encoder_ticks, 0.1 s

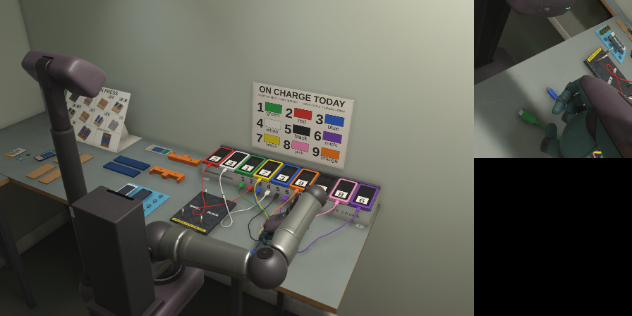R joints 90 80 90 91 -45 101 -106, 358 -238 861, 0 0 -100, -34 94 0, 6, tips 17 32 106, 18 62 108, 6 43 74, -10 40 66, -21 39 59. Torso joints 593. Base. Camera -622 -645 1802, 76 43 -49, 49 -87 0
3073,2956,3071,3086,1542,3196,846,6,17,32,106,18,62,108,6,43,74,-10,40,66,-21,39,59,593,0,0,2048

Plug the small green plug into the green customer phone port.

3072,2961,3063,3090,1531,3193,839,6,17,32,106,17,63,107,6,43,74,-10,41,65,-21,39,59,593,0,0,2048
